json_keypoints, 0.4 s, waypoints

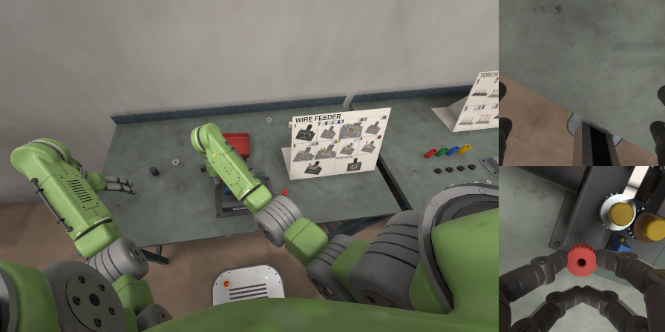R 491 60 128, 0 0 -100, -92 -38 0, 19, tips 19 -17 145, 18 17 146, -18 4 145, -18 -5 145. L 419 423 205, 0 0 -100, 49 -87 0, 126, tips 18 74 147, 18 -74 147, -18 -74 147, -18 74 147. Base. Head -8 58. Camera 102 -9 830, 52 -7 -85, -14 -99 0
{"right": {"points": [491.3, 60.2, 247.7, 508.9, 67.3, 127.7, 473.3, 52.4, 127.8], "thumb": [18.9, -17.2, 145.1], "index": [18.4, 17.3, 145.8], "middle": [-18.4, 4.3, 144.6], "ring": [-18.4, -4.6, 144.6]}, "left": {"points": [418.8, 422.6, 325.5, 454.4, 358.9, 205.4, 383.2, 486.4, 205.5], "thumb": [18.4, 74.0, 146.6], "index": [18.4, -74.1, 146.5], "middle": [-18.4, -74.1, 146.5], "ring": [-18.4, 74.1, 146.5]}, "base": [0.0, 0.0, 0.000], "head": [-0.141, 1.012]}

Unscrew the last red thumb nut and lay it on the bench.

{"right": {"points": [482.3, 55.1, 248.5, 488.3, 65.3, 128.5, 475.5, 45.5, 128.5], "thumb": [18.3, 15.3, 126.5], "index": [18.4, -30.5, 112.7], "middle": [-18.4, -37.4, 108.5], "ring": [-18.4, 37.3, 108.5]}, "left": {"points": [418.8, 423.3, 325.1, 454.4, 359.5, 205.1, 383.1, 487.1, 205.1]}, "head": [-0.143, 1.009]}
